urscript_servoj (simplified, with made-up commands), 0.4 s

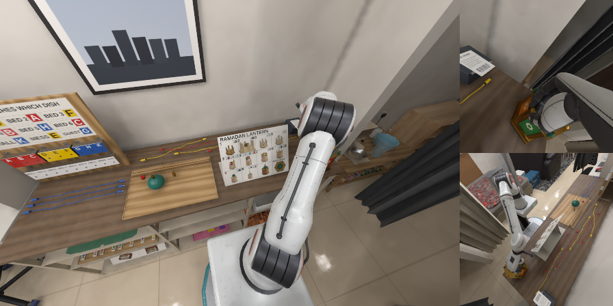R joints 40 38 82 -57 51 66, 555 -536 947, 0 0 -100, -3 -100 0, 7, tips 21 53 176, 34 84 178, 9 79 178, -14 58 84, -31 58 76. Torso joints 531. Base. Head -15 48. Camera 17 134 1597, 65 -17 -74, -26 -97 0
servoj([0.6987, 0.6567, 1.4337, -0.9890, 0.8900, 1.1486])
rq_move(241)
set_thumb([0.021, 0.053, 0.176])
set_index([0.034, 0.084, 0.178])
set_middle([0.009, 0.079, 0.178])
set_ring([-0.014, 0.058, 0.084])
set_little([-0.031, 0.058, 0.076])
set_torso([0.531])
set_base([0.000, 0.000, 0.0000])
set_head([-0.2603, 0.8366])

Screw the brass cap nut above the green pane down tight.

servoj([0.6597, 0.7414, 1.2946, -1.0600, 1.1585, 1.2658])
rq_move(255)
set_thumb([0.026, 0.082, 0.164])
set_index([0.030, 0.068, 0.172])
set_middle([0.008, 0.065, 0.171])
set_ring([-0.015, 0.061, 0.079])
set_little([-0.031, 0.060, 0.072])
set_head([-0.2613, 0.8367])
